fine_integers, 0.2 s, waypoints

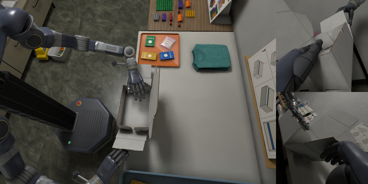R 495 -248 69, 43 46 -78, 33 72 61, 70, tips 15 4 125, 21 89 126, 4 89 125, -13 89 122, -28 91 108. L 524 107 18, 3 -57 -82, -39 75 -53, 28, tips 56 -103 74, 26 -140 101, 5 -151 105, -18 -145 98, -40 -124 83. Base. Camera 654 -251 901, -11 38 -92, 99 9 -8
49469,-24774,6948,6643,26049,8311,7022,1480,413,12452,2121,8937,12563,418,8933,12538,-1259,8944,12197,-2788,9141,10848,52403,10737,1776,5856,-28555,8952,2754,5636,-10315,7394,2637,-14036,10090,452,-15103,10521,-1796,-14498,9754,-4041,-12366,8301,0,0,0

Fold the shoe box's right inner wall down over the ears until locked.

52630,-21455,9188,4708,25487,7905,7015,1484,423,12454,2114,8964,12582,424,8973,12533,-1257,8960,12197,-2791,9139,10853,52193,10564,1062,5817,-28531,9029,2775,5552,-10307,7492,2658,-14250,9774,452,-15335,10133,-1804,-14496,9757,-3991,-12289,8445,-4,2,2
